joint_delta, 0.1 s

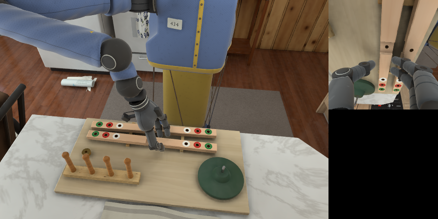R joints 102 39 -98 124 -64 10 -6, 617 -20 61, -2 36 -93, -100 -7 0, 40, tips 0 -32 176, 15 31 178, -15 30 178. Torso joints 648. Base. Camera 1133 89 764, -68 -13 -72, -19 98 0

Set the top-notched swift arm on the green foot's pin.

R509500497502503506504499t500500500i500500500m500501500 B500500500
